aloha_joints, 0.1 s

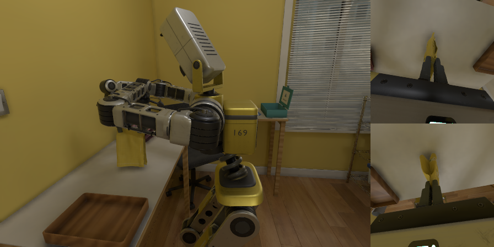R joints 98 30 -86 83 104 -104 -123, 465 -136 1001, -16 1 -99, -4 -100 0, 4. L joints 97 -10 -80 84 87 -99 92, 364 -133 1001, 16 0 -99, 4 100 0, 9. Torso joints 368. Base. Camera 16 755 1302, 14 -95 -29, -99 -14 -4
[1.694, -0.169, -1.404, 1.472, 1.519, -1.735, 1.598, 0.08, 1.709, 0.527, -1.498, 1.454, 1.813, -1.812, -2.140, 0.03, 0.368, 0.000, 0.000, 0.000]

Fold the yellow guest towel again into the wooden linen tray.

[1.701, -0.122, -1.382, 1.528, 1.538, -1.756, 1.547, 0.05, 1.720, 0.518, -1.483, 1.458, 1.832, -1.812, -2.062, 0.01, 0.368, 0.000, 0.000, 0.000]
